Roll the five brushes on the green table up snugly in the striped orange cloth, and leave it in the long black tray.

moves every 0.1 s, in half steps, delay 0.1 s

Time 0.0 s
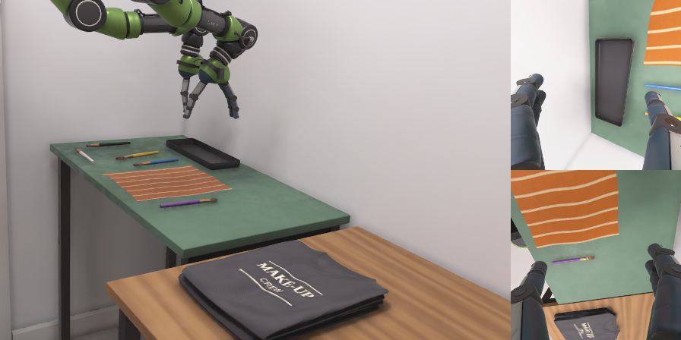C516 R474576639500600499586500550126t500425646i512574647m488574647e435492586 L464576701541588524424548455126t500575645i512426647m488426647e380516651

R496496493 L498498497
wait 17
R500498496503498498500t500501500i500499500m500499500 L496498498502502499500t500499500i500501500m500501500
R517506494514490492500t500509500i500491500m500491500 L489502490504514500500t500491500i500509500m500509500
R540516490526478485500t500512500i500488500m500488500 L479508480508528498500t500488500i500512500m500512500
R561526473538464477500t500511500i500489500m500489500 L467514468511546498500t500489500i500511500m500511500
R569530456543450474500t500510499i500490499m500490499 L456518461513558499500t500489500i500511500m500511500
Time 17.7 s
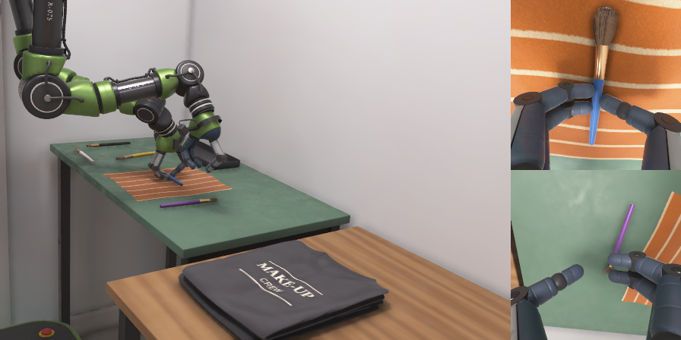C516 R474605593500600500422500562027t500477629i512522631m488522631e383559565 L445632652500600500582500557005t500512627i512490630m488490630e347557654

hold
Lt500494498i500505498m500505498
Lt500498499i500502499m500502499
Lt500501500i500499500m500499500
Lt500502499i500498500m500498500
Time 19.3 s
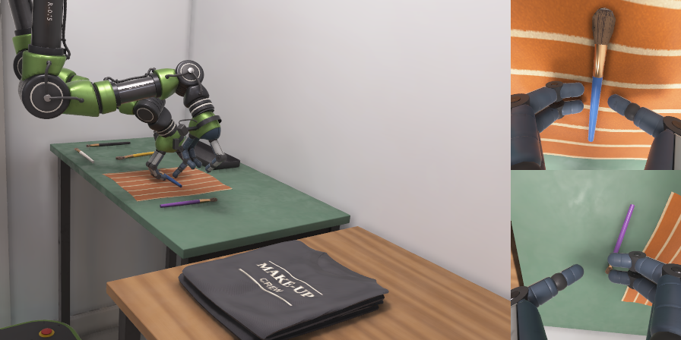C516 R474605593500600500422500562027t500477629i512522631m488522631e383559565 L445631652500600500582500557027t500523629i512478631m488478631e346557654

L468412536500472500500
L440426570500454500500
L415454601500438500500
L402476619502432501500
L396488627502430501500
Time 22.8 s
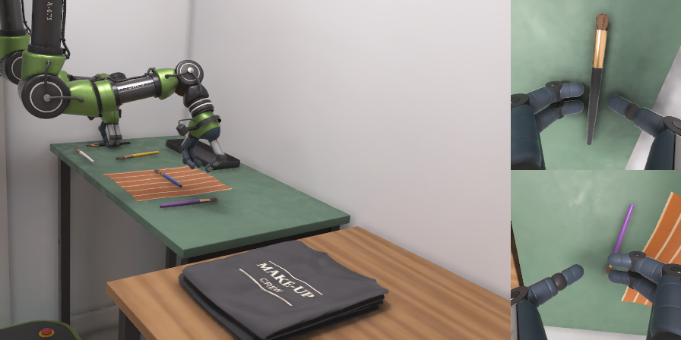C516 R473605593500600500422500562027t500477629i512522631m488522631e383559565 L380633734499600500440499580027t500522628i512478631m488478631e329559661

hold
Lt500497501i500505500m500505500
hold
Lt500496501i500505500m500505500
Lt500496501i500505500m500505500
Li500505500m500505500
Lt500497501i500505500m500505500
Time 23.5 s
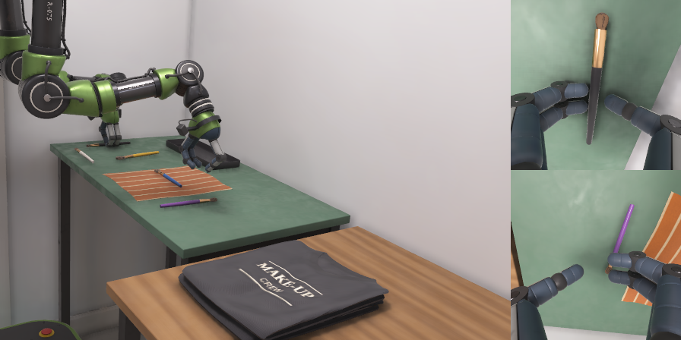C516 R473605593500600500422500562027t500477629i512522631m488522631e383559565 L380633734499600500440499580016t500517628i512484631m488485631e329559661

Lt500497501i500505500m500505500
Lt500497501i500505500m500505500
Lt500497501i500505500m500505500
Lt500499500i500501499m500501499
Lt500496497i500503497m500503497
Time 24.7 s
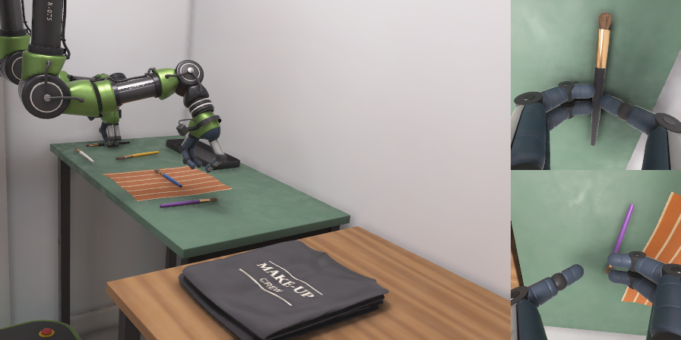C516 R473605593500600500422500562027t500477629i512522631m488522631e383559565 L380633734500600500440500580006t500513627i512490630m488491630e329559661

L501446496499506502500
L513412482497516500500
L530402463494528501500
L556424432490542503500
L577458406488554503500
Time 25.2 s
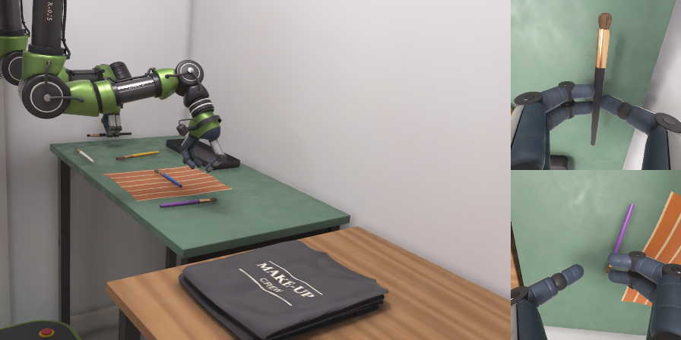C516 R473605593500600500422500562027t500477629i512522631m488522631e383559565 L382622731499600499446501584005t500513627i512490630m488491630e328560660

L592486389485562504500
L599496384483564502500
L601500383482564501500
L601500381482564501500
L601500381482566501500
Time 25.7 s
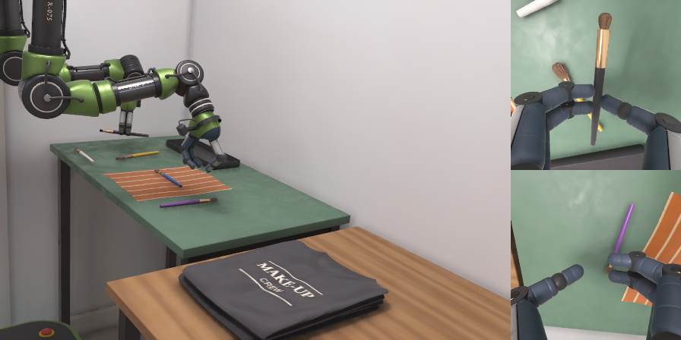C516 R473605593500600500422500562027t500477629i512522631m488522631e383559565 L400617709494599490486509599005t500513627i512490630m488491630e329559659

L601500381482566501500
L601500381482564501500
L601500381482564501500
L601500381482564501500
L601500381482564501500
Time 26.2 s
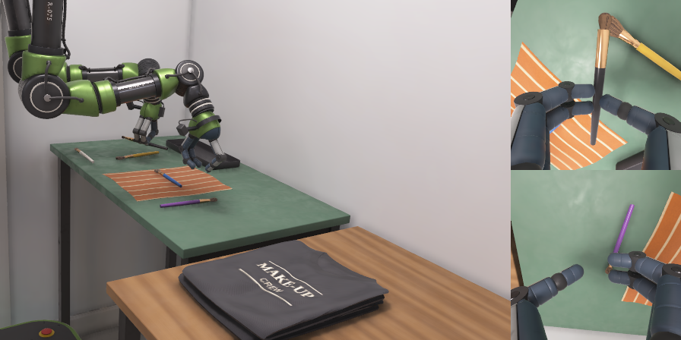C516 R473605593500600500422500562027t500477629i512522631m488522631e383559565 L422617684485597483532521592005t500513627i512490630m488491630e340558660

L603500382482564501500
L599504384483564500500
L584530400484556501500
L564558423487546500500
L538574456490528500500
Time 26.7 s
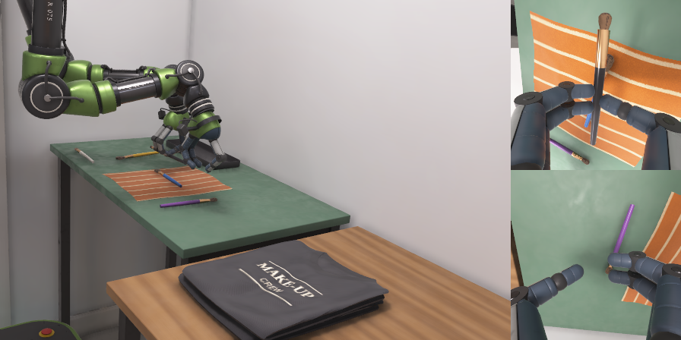C516 R474605593500600500422500562027t500477629i512522631m488522631e383559565 L444619658473594481571533562005t500513627i512490630m488491630e361552657

L517568480494514498500
L502546494497506498500
hold
hold
hold
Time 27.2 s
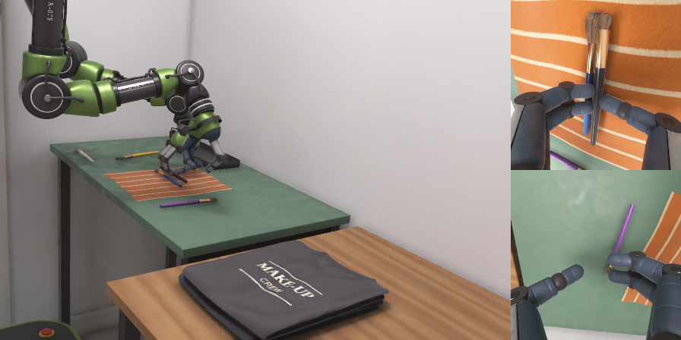C516 R474605593500600500422500562027t500477629i512522631m488522631e383559565 L447630654471594481577535554005t500513627i512490630m488491630e366551657

hold
hold
L499498502t500496498i500503498m500503498
Lt500499500i500501500m500501500
Lt500501500i500499500m500499500
Lt500503500i500497500m500497500
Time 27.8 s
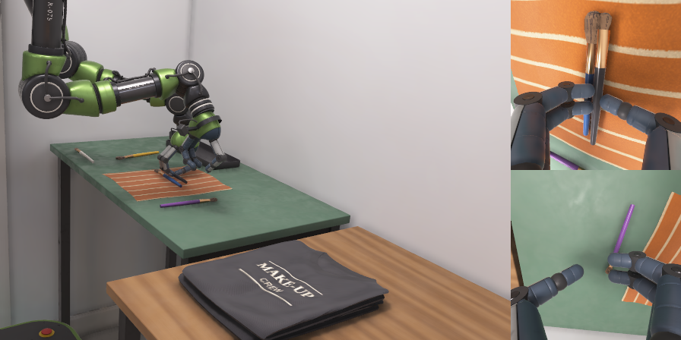C516 R474605593500600500422500562027t500477629i512522631m488522631e383559565 L447630654471594480577535554006t500514628i512490630m488490630e366551657

Lt500504500i500496500m500496500
Lt500508500i500490500m500489500
hold
Lt500504501i500493500
hold
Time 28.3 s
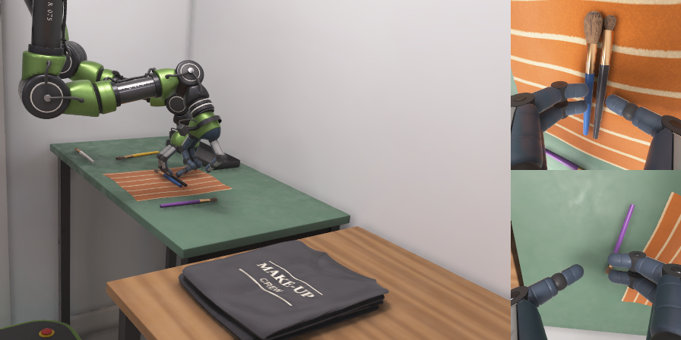C516 R474605593500600500422500562027t500477629i512522631m488522631e383559565 L447630654471594480577535554025t500522628i512480630m488480630e366551657

Lt500501501
hold
L497496500
L497478500500496500500
L496444502500492500500
L488424516504480501500
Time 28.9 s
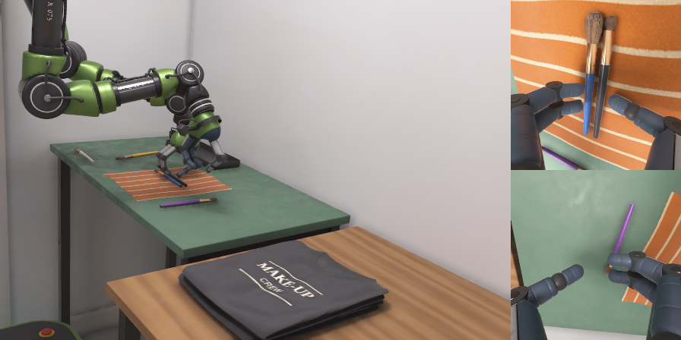C516 R474605593500600500422500562027t500477629i512522631m488522631e383559565 L447628654472594480576535554028t500523629i512478630m488478630e365551657

L474426535510460500500
L457450558513442500500
L446470572516430499500
L440486580517426500500
L441492583517424500500
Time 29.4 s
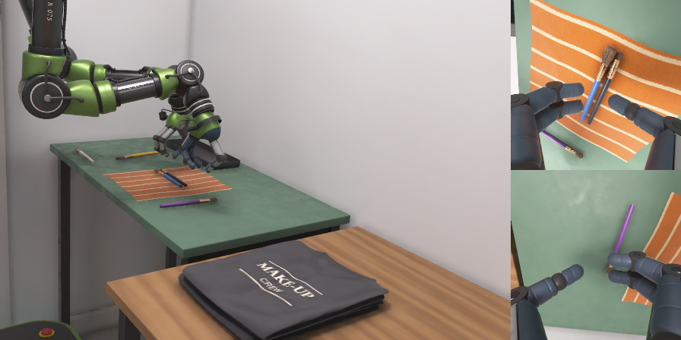C516 R474605592500600500422500562027t500477629i512522631m488522631e383559565 L442617662478595479557530576028t500523629i512478630m488478630e357554658

L441494583517424500500
L441492583518424499500
L439492582520424500500
L441492583520424500500
L441494583519424502500
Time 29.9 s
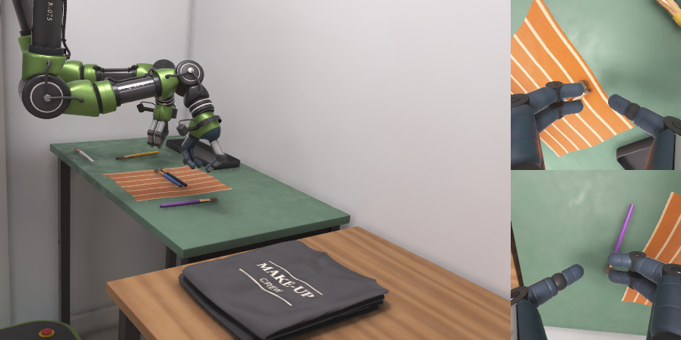C516 R474605593500600500422500562027t500477629i512522631m488522631e383559565 L429615682492598483501517599028t500523629i512478630m488478630e347557661

L441494583517424500500
L439494582518424499500
L440492580520424500500
L444492575517430500500
L451494566514438501500
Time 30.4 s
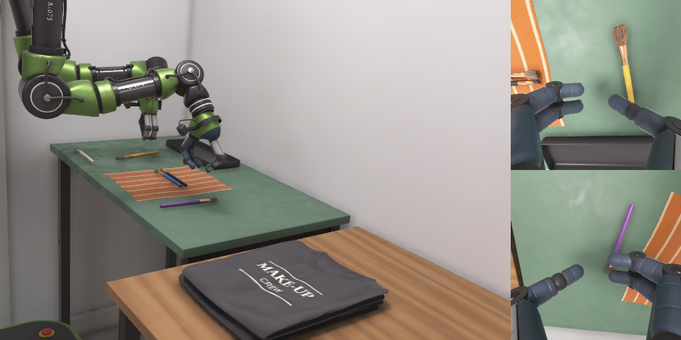C516 R473605593500600500422500562027t500477629i512522631m488522631e383559565 L417614699499600494448505585028t500523629i512478630m488478630e344558663

L464496548512456501500
L480498527507474500500
hold
hold
hold
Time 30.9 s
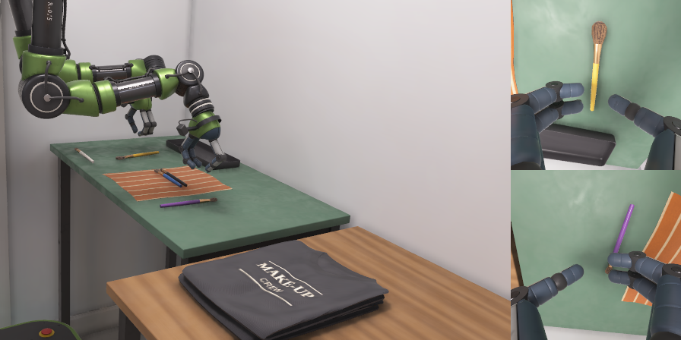C516 R473605593500600500422500562027t500477629i512522631m488522631e383559565 L411614708500600500428500569028t500523629i512478630m488478630e343558664

hold
hold
L498524499
L498550499
L498574499
L500578497
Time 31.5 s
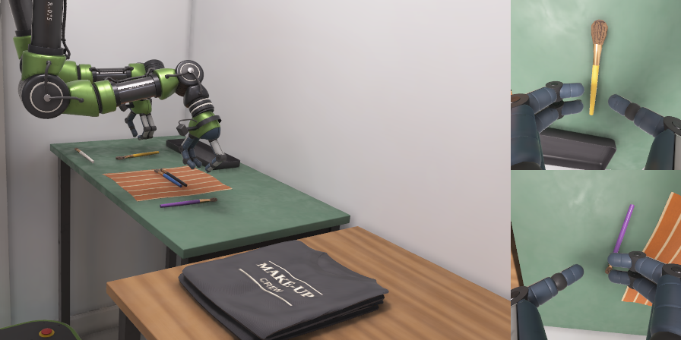C516 R473605593500600500422500562027t500477629i512522631m488522631e383559565 L411620708500600500428500569028t500523629i512478630m488478630e344557665

L498570499
L498556499
L498542499
L498532499
L498520499
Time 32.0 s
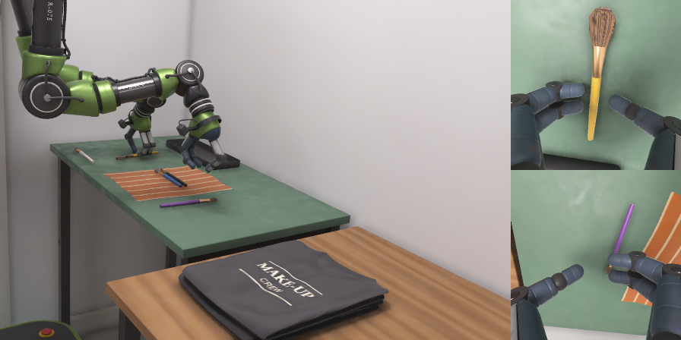C516 R473605593500600500422500562027t500477629i512522631m488522631e383559565 L411632707500600500428500569028t500523629i512478630m488478630e346557665

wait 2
L498504499500500500500
Lt500501502
hold
Lt500497501i500505500m500504500
Lt500496501
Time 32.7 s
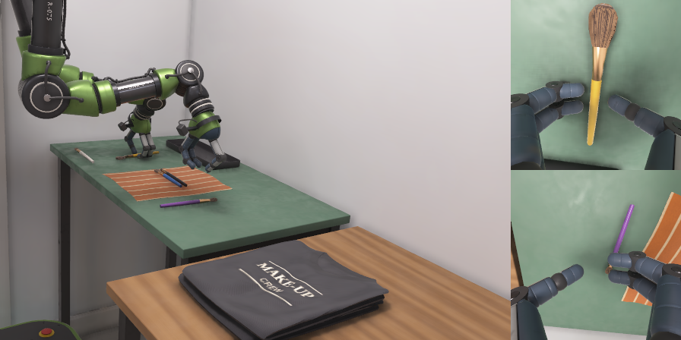C516 R473605593500600500422500562027t500477629i512522631m488522631e383559565 L411633708499600501428499569026t500522629i512479630m488479630e346557665

Lm500504501
Lt500496501i500505500m500504500
Lt500496501i500504500m500505500
Li500504500m500505500
Lt500497501i500505500m500505500
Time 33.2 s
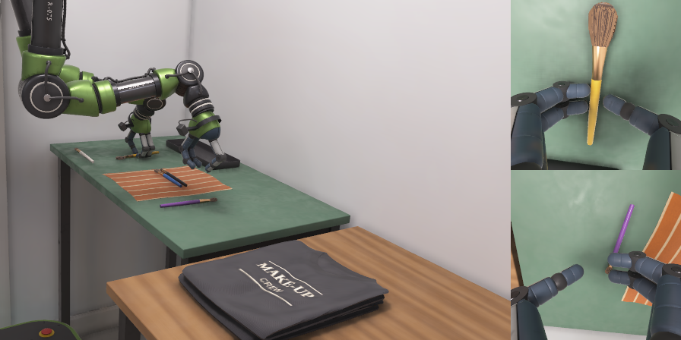C516 R473605593500600500422500562027t500477629i512522631m488522631e383559565 L411633708500600500428499569013t500516628i512486630m488486630e346557665

Lt500497501m500505500
Lt500497501i500505500m500505500
Lt500501501i500500501m500501500
Lt500498499i500502499m500502499
Lt500494496i500505496m500505496
Lt500491495i500507496m500507496
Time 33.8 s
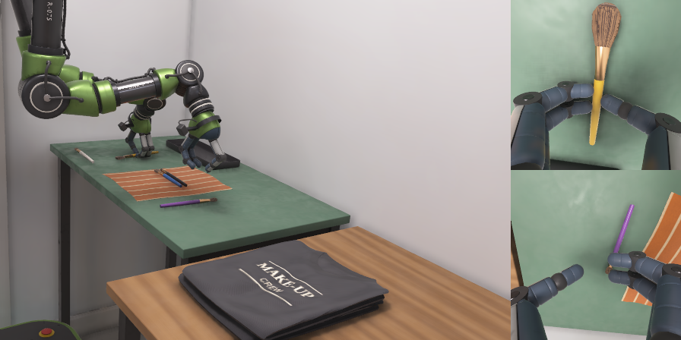C516 R473605593500600500422500562027t500477629i512522631m488522631e383559565 L412633708500600500428500569008t500514628i512489631m488489631e346557665

hold
hold
hold
L498472499500502500500
L500442497499508502500
L508412486497520500500
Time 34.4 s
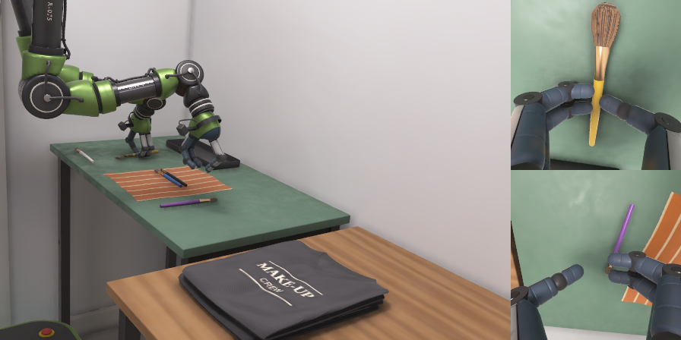C516 R474605593500600500422500562027t500477629i512522631m488522631e383559565 L412630707500600500429500570006t500512627i512490630m488490630e345557665

L518406469493534502500
L535428449489552502500
L548458431485566504500
L558484421482576501500
L563496415482580501500
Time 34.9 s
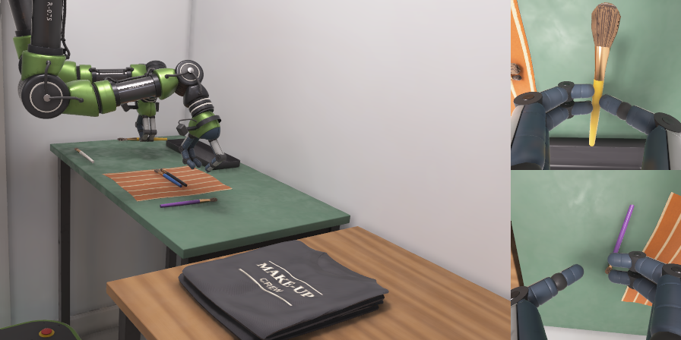C516 R473605593500600500422500562027t500477629i512522631m488522631e383559565 L418617698497600494454504589006t500512627i512490630m488490630e344558663

L564498413480582500500
L563500412482582501500
L563500412480582500500
L563500412480582500500
L563500412479582502500
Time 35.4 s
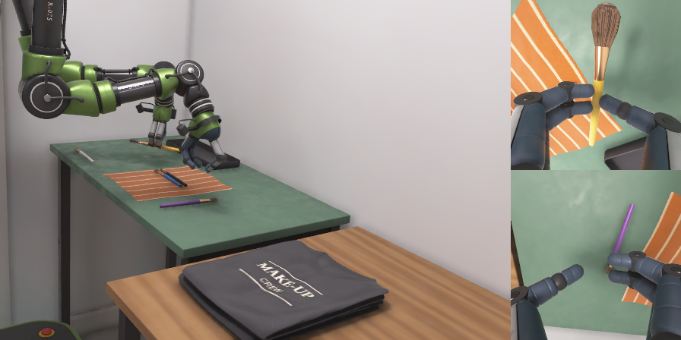C516 R473605593500600500422500562027t500477629i512522631m488522631e383559565 L433617678487598483518519596006t500512627i512490630m488490630e351556660

L564498413482580501500
L564498413482580501500
L562504414480578500500
L552528427483570500500
L540556443486556499500
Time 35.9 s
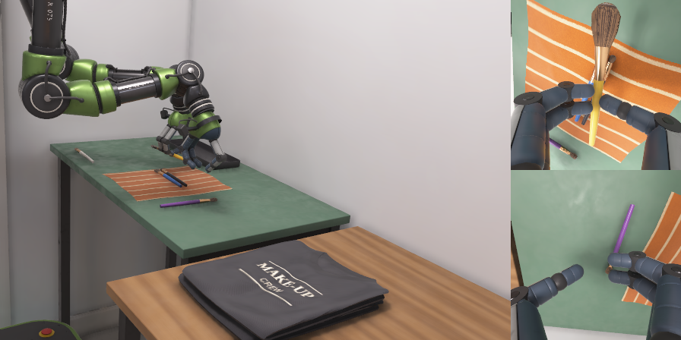C516 R474605593500600500422500562027t500477629i512522631m488522631e383559565 L445617661475595481564531571006t500512627i512490630m488490630e360553658

L522572467490536500500
L509568484493518500500
L500546497
hold
L496506502500500497500
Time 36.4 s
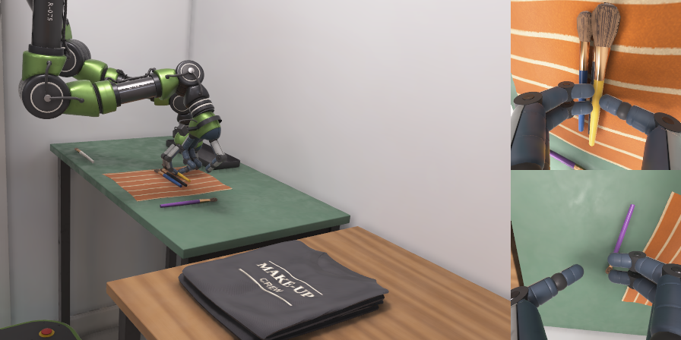C516 R474605593500600500422500562027t500477629i512522631m488522631e383559565 L449630655471594481577535554006t500512627i512490630m488490630e368549657

hold
hold
hold
Lt500496498i500504498m500503498
L498498499t500499500i500501500m500501500
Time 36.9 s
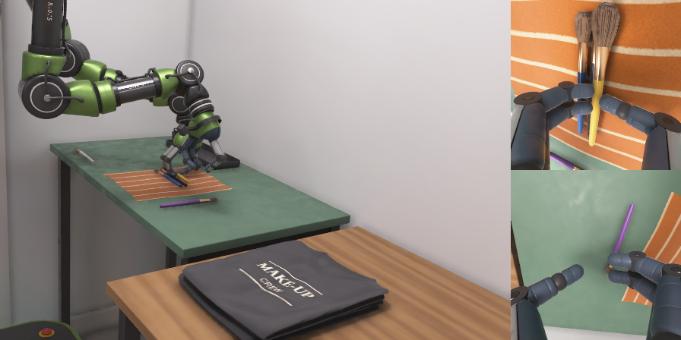C516 R474605592500600500422500562027t500477629i512522631m488522631e383559565 L449630655472594481577534554006t500513627i512490630m488490630e368550657

Lt500501500i500499500m500499500
Lt500503500i500497500m500497500
Lt500504499i500496499m500496499
Lt500508500i500490500m500490500
hold
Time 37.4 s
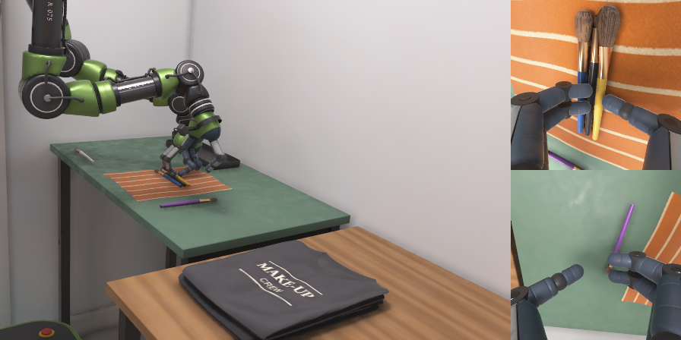C516 R474605593500600500422500562027t500477629i512522631m488522631e383559565 L449630655472594481577534554016t500518628i512485630m488485630e368550657

Lt500505502
Lt500502501
Lt500501501
L497498500i500499500
hold
L496476502
L494442501
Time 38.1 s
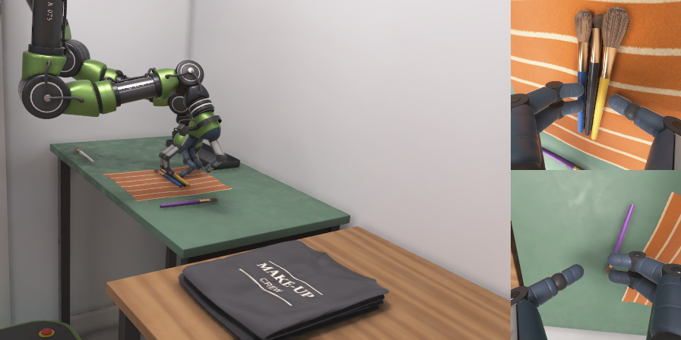C516 R474605593500600500422500562027t500477629i512522631m488522631e383559565 L449630655472594481577534554028t500523629i512478630m488479630e368550657

L470420513502496497500
L430426530508492493500
L389450549510488490500
L363470560511486488500
L354484566511486488500
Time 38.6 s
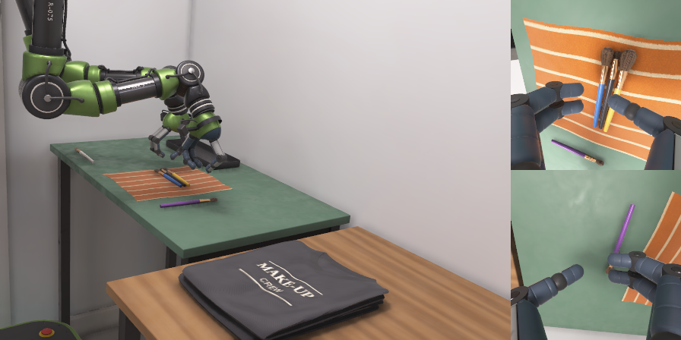C516 R474605592500600500422500562027t500477629i512522631m488522631e383559565 L435617662478596484576527559028t500523629i512478630m488479630e347557658

L350490568511486488500
L352494569513486490500
L353494568514486488500
L354492566514486488500
L352492565512486487500
